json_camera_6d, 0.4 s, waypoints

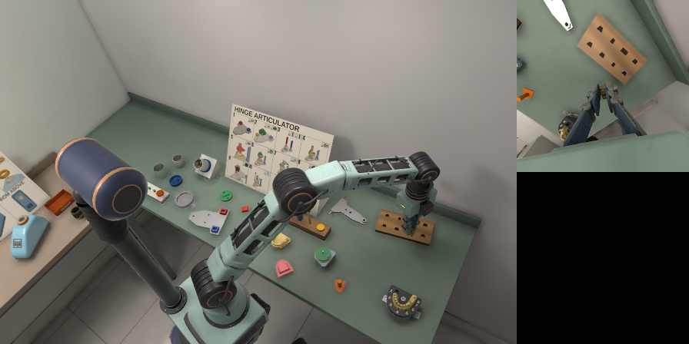R 479 175 1192, 18 66 73, 86 -46 20, 13. Base. Camera 1191, -18 -66 -73
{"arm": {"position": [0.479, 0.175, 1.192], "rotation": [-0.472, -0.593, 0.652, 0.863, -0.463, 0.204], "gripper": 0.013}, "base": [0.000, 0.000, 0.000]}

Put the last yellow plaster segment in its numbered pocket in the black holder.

{"arm": {"position": [0.447, 0.228, 1.139], "rotation": [-0.029, -0.738, 0.674, 0.984, -0.140, -0.111], "gripper": 0.008}, "base": [0.000, 0.000, 0.000]}
